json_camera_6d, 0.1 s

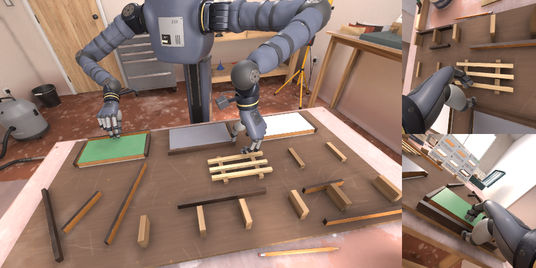R -341 -1 746, 12 96 24, 10 23 -97, 31, tips 15 24 124, 24 70 125, 7 70 125, -10 40 66, -22 39 60. L 125 32 592, -25 53 81, -68 -69 24, 31, tips 15 -24 124, 23 -70 126, 6 -69 125, -10 -40 66, -21 -39 60. Base. Camera 482, -6 -78 -63
{"right": {"position": [-0.341, -0.001, 0.746], "rotation": [0.988, -0.136, 0.066, 0.096, 0.228, -0.969], "gripper": 0.031, "thumb": [0.015, 0.024, 0.124], "index": [0.024, 0.070, 0.125], "middle": [0.007, 0.070, 0.125], "ring": [-0.010, 0.040, 0.066], "little": [-0.022, 0.039, 0.060]}, "left": {"position": [0.125, 0.032, 0.592], "rotation": [-0.688, 0.494, -0.532, -0.681, -0.692, 0.239], "gripper": 0.031, "thumb": [0.015, -0.024, 0.124], "index": [0.023, -0.070, 0.126], "middle": [0.006, -0.069, 0.125], "ring": [-0.010, -0.040, 0.066], "little": [-0.021, -0.039, 0.060]}, "base": [0.000, 0.000, 0.000]}

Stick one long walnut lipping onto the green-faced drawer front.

{"right": {"position": [-0.338, 0.006, 0.738], "rotation": [0.988, -0.136, 0.067, 0.097, 0.228, -0.969], "gripper": 0.031, "thumb": [0.015, 0.024, 0.124], "index": [0.024, 0.070, 0.125], "middle": [0.006, 0.071, 0.125], "ring": [-0.010, 0.040, 0.066], "little": [-0.021, 0.039, 0.059]}, "left": {"position": [0.125, 0.032, 0.592], "rotation": [-0.688, 0.494, -0.532, -0.681, -0.692, 0.239], "gripper": 0.031, "thumb": [0.015, -0.024, 0.125], "index": [0.023, -0.069, 0.126], "middle": [0.006, -0.070, 0.125], "ring": [-0.010, -0.040, 0.066], "little": [-0.021, -0.039, 0.060]}, "base": [0.000, 0.000, 0.000]}
